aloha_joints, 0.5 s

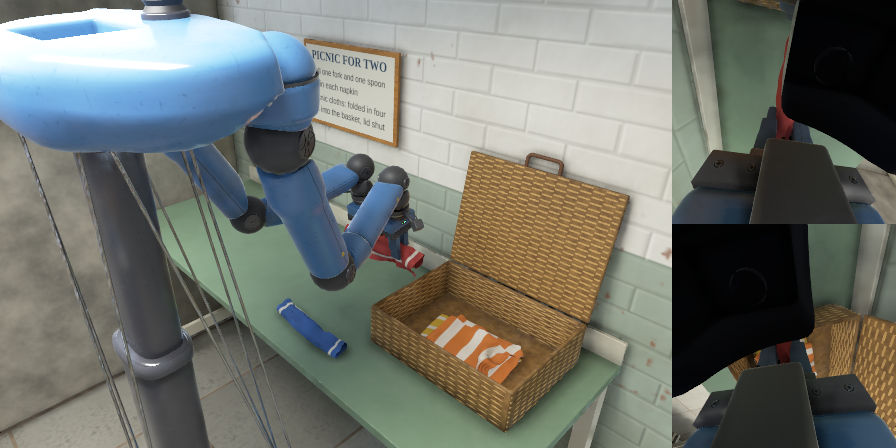R joints -16 18 93 -2 -104 -73, 551 -88 1032, 14 0 -99, 99 -3 14, 19. L joints -22 22 88 -3 -102 -70, 557 32 1032, 14 0 -99, -99 3 -14, 22. Torso joints 839. Base. Camera -407 -865 1772, 60 65 -47, 72 -69 -3
[-0.390, 0.386, 1.531, -0.051, -1.787, -1.220, 0.23, -0.283, 0.319, 1.631, -0.043, -1.812, -1.271, 0.20, 0.839, 0.000, 0.000, 0.000]

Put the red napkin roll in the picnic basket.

[-0.390, 0.387, 1.527, -0.054, -1.786, -1.217, 0.22, -0.283, 0.318, 1.630, -0.045, -1.810, -1.272, 0.18, 0.839, 0.002, -0.018, -0.001]
